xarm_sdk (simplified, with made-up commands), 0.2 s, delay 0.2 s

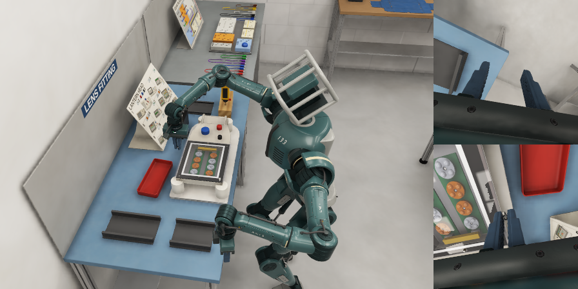R 539 -177 155, 0 0 -100, 96 -28 0, 8. L 398 415 174, 1 -1 -100, 5 100 -1, 50. Base. Camera 497 1136 1364, -8 -73 -68, -99 13 -2
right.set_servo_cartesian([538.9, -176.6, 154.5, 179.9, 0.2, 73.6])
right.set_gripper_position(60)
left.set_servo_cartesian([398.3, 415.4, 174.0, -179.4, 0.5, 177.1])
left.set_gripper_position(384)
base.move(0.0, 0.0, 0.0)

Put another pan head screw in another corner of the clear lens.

right.set_servo_cartesian([546.1, -81.1, 154.4, 179.8, -0.2, 73.6])
right.set_gripper_position(0)
left.set_servo_cartesian([398.6, 415.5, 174.5, -179.4, 0.6, 177.1])
